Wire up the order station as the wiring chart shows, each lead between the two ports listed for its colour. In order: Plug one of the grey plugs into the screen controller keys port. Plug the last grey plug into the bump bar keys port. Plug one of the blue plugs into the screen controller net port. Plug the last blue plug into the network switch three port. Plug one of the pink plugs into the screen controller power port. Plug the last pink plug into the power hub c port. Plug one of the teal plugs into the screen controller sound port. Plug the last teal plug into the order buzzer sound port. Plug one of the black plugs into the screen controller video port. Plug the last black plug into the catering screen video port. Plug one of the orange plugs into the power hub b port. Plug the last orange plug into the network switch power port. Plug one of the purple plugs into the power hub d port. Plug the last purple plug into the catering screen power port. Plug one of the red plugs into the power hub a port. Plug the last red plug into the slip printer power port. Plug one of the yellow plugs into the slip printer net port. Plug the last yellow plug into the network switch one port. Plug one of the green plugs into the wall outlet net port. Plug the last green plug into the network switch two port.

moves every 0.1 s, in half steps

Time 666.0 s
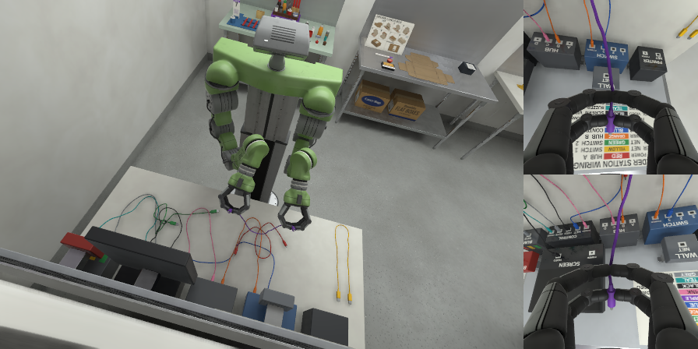C554 R503700351472564429593500463000t519494631i518505632m482511629r482490629e502724433 L558700337492564424600500490000t519505629i518496629m482490629r482511629e576722427

hold
B500498500
hold
B500497500
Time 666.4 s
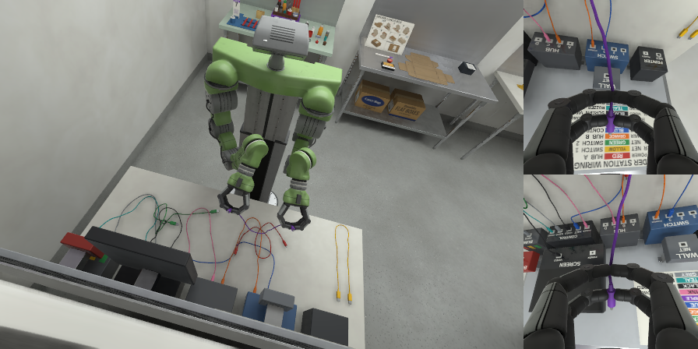C554 R502700351472564429593500463000t519494631i518505632m482511629r482490629e501724433 L558700337492564424600500490000t519505629i518496629m482490629r482511629e575722428

B500487499
B500472499
B500458500
B501452500
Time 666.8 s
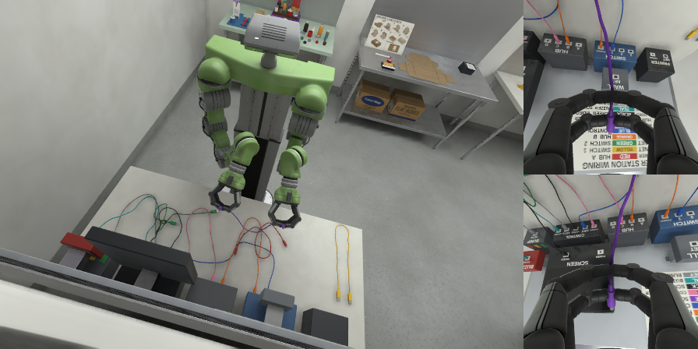C554 R491700353471564429593500463000t519494631i518505632m482511629r482490629e491724435 L546700340492564424599500490000t519505629i518496629m482490629r482511629e565722430

B501453500
B500463500
B499478500
hold
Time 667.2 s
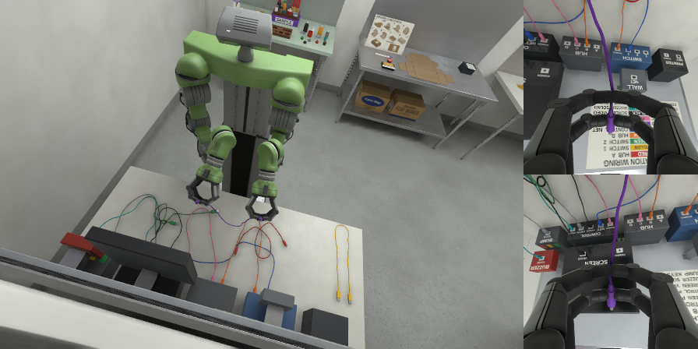C554 R474700358472564429593499463000t519494631i518505632m482511629r482490629e476724439 L530699344493564423599499490000t519505629i518496629m482490629r482511629e549722434

hold
hold
hold
hold
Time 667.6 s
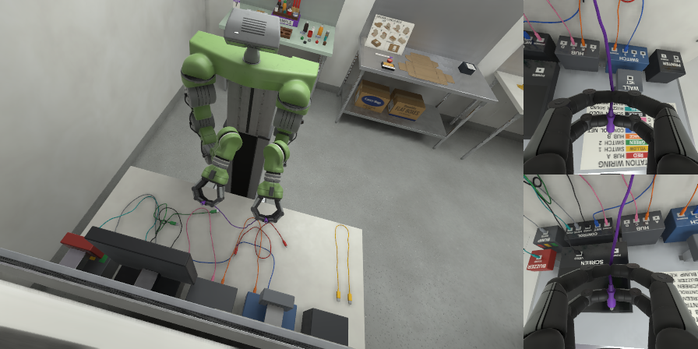C554 R478700357471564429593500463000t519494631i518505632m482511629r482490629e476724439 L534700343492564424599500490000t519505629i518496629m482490629r482511629e550722434

hold
hold
hold
hold
